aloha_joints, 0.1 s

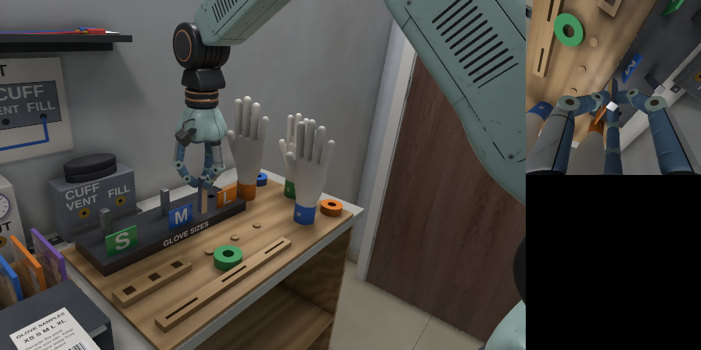R joints 11 30 86 2 56 -6, 531 -103 121, -1 0 -100, 99 -11 -1, 12, tips 0 -14 146, 11 6 145, -13 7 145. Torso joints 276. Camera 83 372 424, 50 -77 -40, -82 -57 7
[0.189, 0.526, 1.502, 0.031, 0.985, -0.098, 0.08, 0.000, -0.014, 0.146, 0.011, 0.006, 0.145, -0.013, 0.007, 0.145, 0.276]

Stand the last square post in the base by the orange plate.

[0.248, 0.624, 1.315, 0.028, 1.073, -0.144, 0.00, 0.000, -0.003, 0.140, -0.002, -0.001, 0.137, 0.002, 0.000, 0.137, 0.276]
